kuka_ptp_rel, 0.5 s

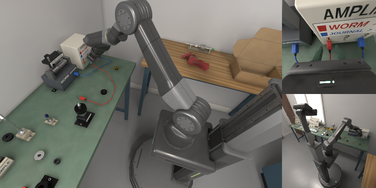R joints 24 59 59 29 30 -46, 738 -309 55, 60 0 -80, 1 -100 0, 42. Torso joints 482. Base. Camera 228 347 662, 10 -64 -76, -96 -27 10

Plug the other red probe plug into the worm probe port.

PTP_REL {A1 0.10, A2 -1.84, A3 2.03, A4 0.62, A5 -0.26, A6 -0.31}
